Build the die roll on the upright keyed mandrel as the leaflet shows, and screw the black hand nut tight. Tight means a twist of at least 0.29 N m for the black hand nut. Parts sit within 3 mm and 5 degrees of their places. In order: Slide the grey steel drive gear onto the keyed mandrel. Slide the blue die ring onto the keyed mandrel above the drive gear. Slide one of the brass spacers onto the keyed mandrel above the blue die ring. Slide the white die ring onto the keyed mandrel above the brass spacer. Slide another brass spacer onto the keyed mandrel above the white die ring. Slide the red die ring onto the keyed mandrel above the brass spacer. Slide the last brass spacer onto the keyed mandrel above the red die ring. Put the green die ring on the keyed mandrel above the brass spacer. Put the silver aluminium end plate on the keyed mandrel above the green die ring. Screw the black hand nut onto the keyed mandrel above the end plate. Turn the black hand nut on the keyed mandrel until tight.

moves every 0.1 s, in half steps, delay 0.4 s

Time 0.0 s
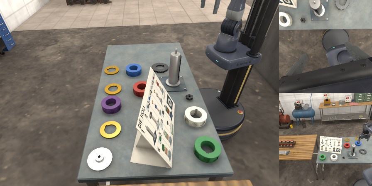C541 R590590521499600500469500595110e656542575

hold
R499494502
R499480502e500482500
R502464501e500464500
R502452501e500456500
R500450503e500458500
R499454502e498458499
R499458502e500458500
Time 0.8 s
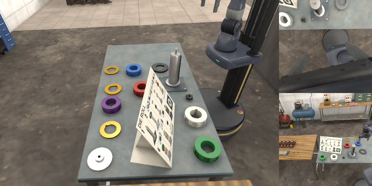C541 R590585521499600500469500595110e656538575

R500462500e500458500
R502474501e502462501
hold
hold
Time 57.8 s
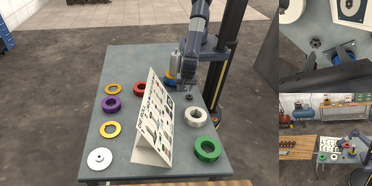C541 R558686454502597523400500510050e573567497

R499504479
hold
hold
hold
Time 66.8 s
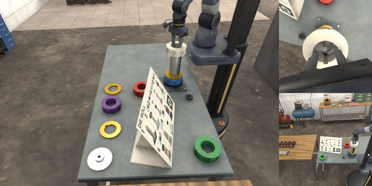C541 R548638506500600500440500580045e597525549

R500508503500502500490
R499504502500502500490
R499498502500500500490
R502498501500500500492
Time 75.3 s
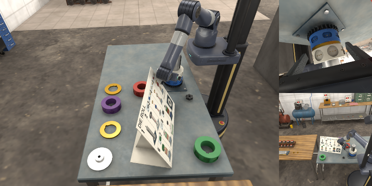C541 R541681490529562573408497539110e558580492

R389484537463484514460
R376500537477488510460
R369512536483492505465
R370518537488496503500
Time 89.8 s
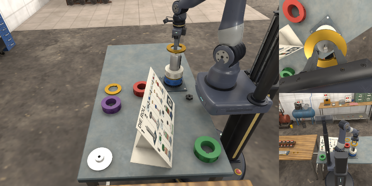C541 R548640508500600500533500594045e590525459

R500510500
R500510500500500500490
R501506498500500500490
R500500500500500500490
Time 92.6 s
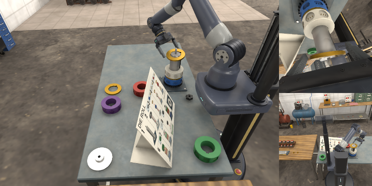C541 R544653515547567443581492558110e556556500

R500500497
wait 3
R504494495516498500500
R505492494526498500500
R509492489520498501500
R509498489507500501489
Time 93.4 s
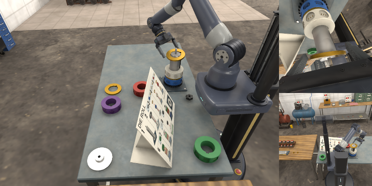C541 R544653515547567443581492558110e556556500

R509500489
R507500491
R509500489
R509502489497500500500
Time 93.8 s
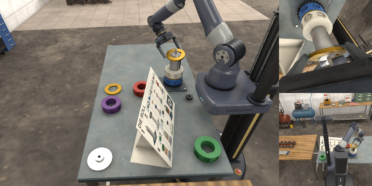C541 R545652513548574453581484557109e558550494

R507504488482502506500
R507504488470504512500
R509504489476514511500
R510504490491522505500
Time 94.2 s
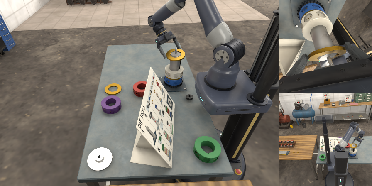C541 R545652513548575454580484557108e559549494

R510500490497528500500
R510500490497530500500
R510500490497528500500
R510500488496524502500
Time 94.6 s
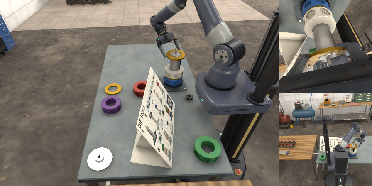C541 R545652513538571441586497552107e561552499

R508502486496518502500
R508502486496514502500
hold
hold
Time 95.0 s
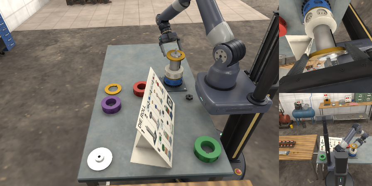C541 R546653514525572435594498535107e565551501

R505500484496502499500
hold
R505500484493500499500
R504500485487492497500
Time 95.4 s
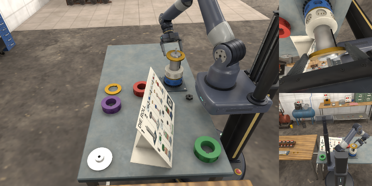C541 R547653514521572434596500530107e567550501

R504500485480486497500
R504504485484494498500
R507508485493506497504
R506510487498504499500
R504512485497498500500
R506518487
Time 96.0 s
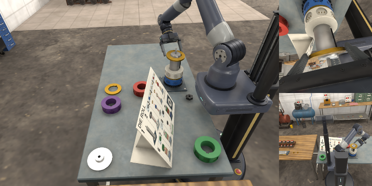C541 R546653514525566430594501534106e564554504

R506524487
R506536487
R506550487
R506558487
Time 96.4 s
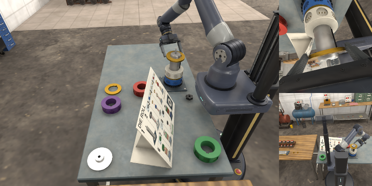C541 R547655514525566429594501534106e564555505

R506558487
R506552487
R506548487
R506536487
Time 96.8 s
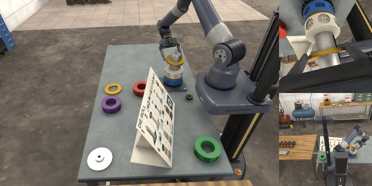C541 R547664514525566429594501534106e561561509

R506522487
R506510487
hold
hold
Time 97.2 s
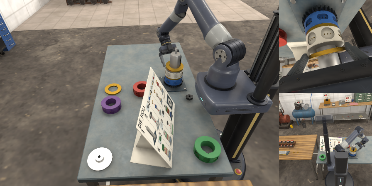C541 R547675514525566429594501534106e559567513

R502506494497500500510
R499504504
R491496524
R486486540
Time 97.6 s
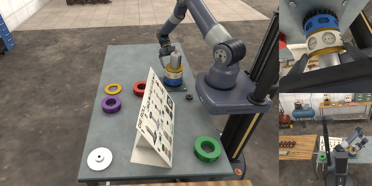C541 R547676514526566429594501535106e559568513

R480478553
R474474558503498502460
R452484538519488508460
R430500508536474513460
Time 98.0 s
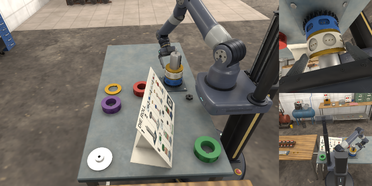C541 R545676517526565428594501535110e558571515

R420514475537462517460
R423526452533458519460
R428532437531458522460
R434532429530458524460
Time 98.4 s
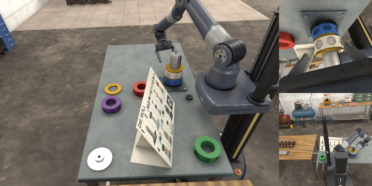C541 R539672527526569433593501538098e557572514

R438530424526460526468
R438530424523460529500
R436530426522460530500
R435530428519460531500
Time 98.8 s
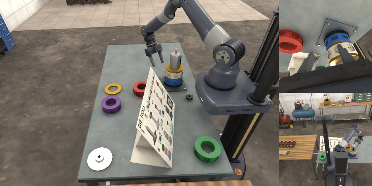C541 R522677518531587462577500564062e546564499

R442528435515464530500
R450522444512468527500
R464514461507478521500
R479508475503486512500
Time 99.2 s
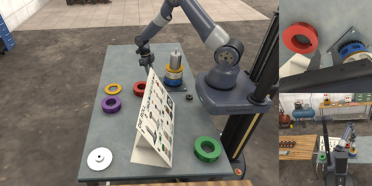C541 R507684502520597488553500585030e539558483

R490504490502494507500
R498502496500498503500
hold
hold
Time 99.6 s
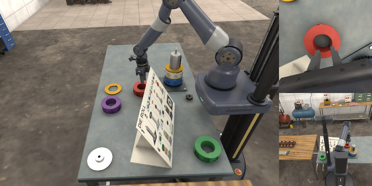C541 R496689489502600500531500595030e535557473

R502498501
hold
hold
R500498503
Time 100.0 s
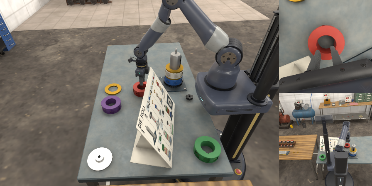C541 R495690488500600500529500596030e535557473

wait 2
R503500500
hold
R502508501
R499526504
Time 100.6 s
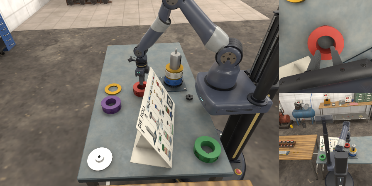C541 R495690489500600500529500596030e535557473

R498538503
R499540502
R502532501
R502520501
R502510501500500500536
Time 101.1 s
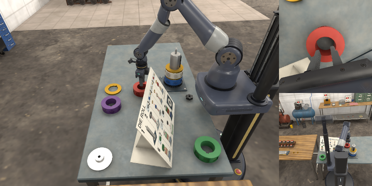C541 R495693489500600500529500596030e534559474

R500504500
R500502500
hold
hold
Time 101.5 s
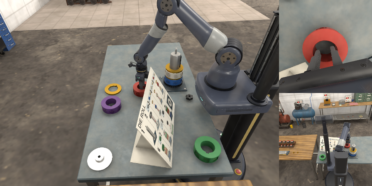C541 R495700489500600500529500596030e530564475

hold
hold
R503496500
R503490500
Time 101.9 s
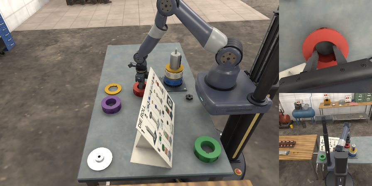C541 R494700489500600500529500596044e530565475

R500480500
R500468500
R503456500
R503450500
R503448500
R500456500
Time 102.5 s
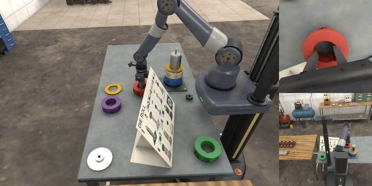C541 R494697489500600500529500596045e531563475

R500470500
R500482500
hold
hold
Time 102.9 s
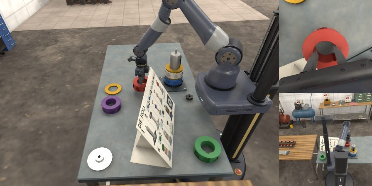C541 R495688489500600500529500596045e535557473

hold
hold
hold
R503496500
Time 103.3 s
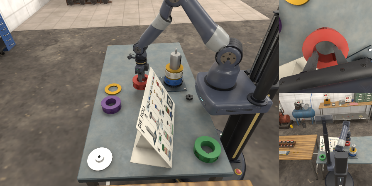C541 R494685489500600500529500596045e537555472

R503490500
R503478502
R506460505
R517436508498500499500
R531412512498500496500
R546396516
R553392517500500497500
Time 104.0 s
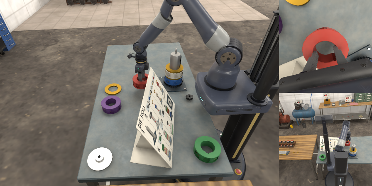C541 R495681490500600500529500596045e539552472

R560392517498500496500
R562390519498500496500
R565392518499500494500
R566394520499500494500
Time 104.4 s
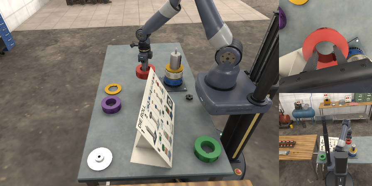C541 R503661493503600499529500596045e554540469

R568398521
R577412526
R593438531502498501500
R601468534502498504500
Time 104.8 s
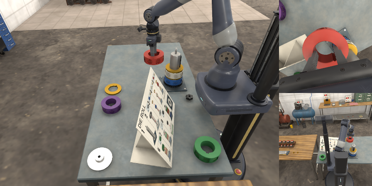C541 R515640497506600498529500596045e569531465

R597496532502498507500
R580512528502498507500
R553514520502498507500
R528508510
